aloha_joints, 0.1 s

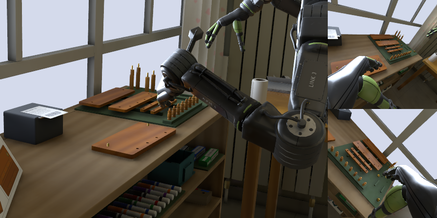R joints -8 80 26 134 76 -75 29, 374 -325 221, 3 1 -100, 98 21 3, 96, tips 15 -12 123, 21 106 124, 4 106 125, -13 107 122, -28 104 102. L joints -5 53 10 121 103 -71 21, 336 202 158, -34 -74 -58, -93 37 8, 96, tips 15 12 123, 21 -106 124, 4 -106 125, -13 -107 122, -28 -104 102. Torso joints 385. Base. Camera -22 1457 469, 31 -91 -26, -94 -34 6
[-0.092, 0.920, 0.174, 2.116, 1.805, -1.231, 0.359, 1.00, 0.015, 0.012, 0.123, 0.021, -0.106, 0.124, 0.004, -0.106, 0.125, -0.013, -0.107, 0.122, -0.028, -0.104, 0.102, -0.144, 1.394, 0.451, 2.347, 1.326, -1.315, 0.508, 1.00, 0.015, -0.012, 0.123, 0.021, 0.106, 0.124, 0.004, 0.106, 0.125, -0.013, 0.107, 0.122, -0.028, 0.104, 0.102, 0.385, 0.000, 0.000, 0.000]

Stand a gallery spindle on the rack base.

[-0.089, 0.923, 0.176, 2.119, 1.808, -1.232, 0.364, 1.00, 0.015, 0.012, 0.123, 0.021, -0.106, 0.124, 0.004, -0.106, 0.125, -0.013, -0.107, 0.122, -0.028, -0.104, 0.102, -0.191, 1.246, 0.486, 2.381, 1.240, -1.370, 0.444, 1.00, 0.015, -0.012, 0.123, 0.021, 0.106, 0.124, 0.004, 0.106, 0.125, -0.013, 0.107, 0.122, -0.028, 0.104, 0.102, 0.383, 0.000, 0.000, 0.000]
